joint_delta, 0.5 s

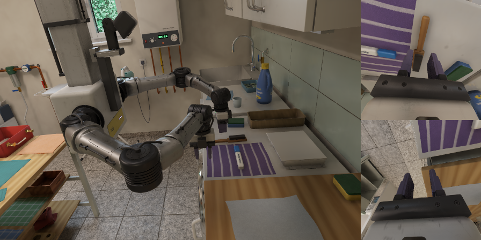R joints 88 44 -88 111 90 -91 -22, 486 -185 977, -1 0 -100, 100 -2 -1, 38. L joints 90 25 -98 84 91 -83 -119, 586 103 933, 0 0 -100, -3 100 0, 35. Torso joints 291. Base. Camera 506 -961 1499, -11 90 -42, 99 6 -12

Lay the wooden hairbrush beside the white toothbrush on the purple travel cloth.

L460492490479470530488500
